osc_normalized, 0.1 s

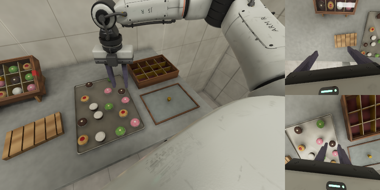R 492 -162 62, 0 0 -100, -56 -83 0, 42. L 484 290 202, 0 0 -100, 0 -100 0, 128. Head -33 49. Camera 135 -43 410, 55 -36 -76, -55 -84 0

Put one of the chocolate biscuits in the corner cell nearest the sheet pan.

[-0.002, 0.002, -0.020, 0.000, 0.000, 0.000, 0.34, 0.000, 0.000, 0.000, 0.000, 0.000, 0.000, -1.00, 0.000, 0.000]
